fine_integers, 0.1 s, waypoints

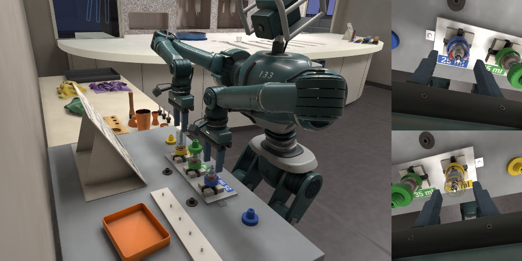R 335 -117 147, 0 -1 -100, 2 -100 1, 50. L 333 109 111, 0 -1 -100, 0 -100 1, 59. Base. Camera 741 735 548, -44 -80 -41, -88 47 3
33532,-11740,14732,31350,274,-8,4999,33307,10886,11140,31362,59,57,5898,0,0,0

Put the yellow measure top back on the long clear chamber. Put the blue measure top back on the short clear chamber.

32815,-15780,15875,31390,333,-78,5899,32721,14038,12715,31452,195,-17,5898,-20,-14,0
